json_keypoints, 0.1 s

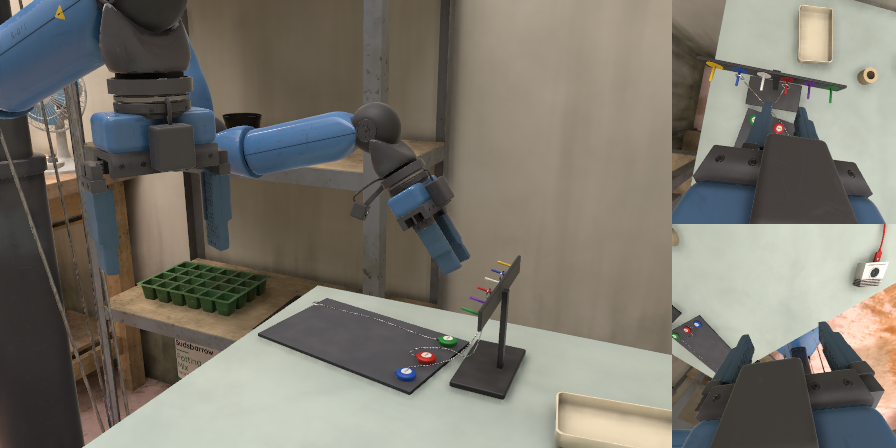R 633 30 303, 0 0 -100, 0 -100 0, 94. L 591 475 178, 51 24 -82, 42 -91 0, 34. Camera 1145 -164 478, -76 58 -28, 61 79 -1
{"right": {"points": [633.0, 30.0, 422.8, 632.9, 87.0, 302.7, 632.9, -27.0, 302.8]}, "left": {"points": [529.4, 446.1, 276.3, 602.6, 450.2, 177.5, 579.7, 499.5, 177.6]}}

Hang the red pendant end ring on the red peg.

{"right": {"points": [632.8, 30.0, 422.9, 632.8, 87.0, 302.9, 632.8, -27.0, 302.9]}, "left": {"points": [504.3, 434.3, 286.0, 585.7, 420.2, 187.1, 546.1, 505.8, 187.2]}}
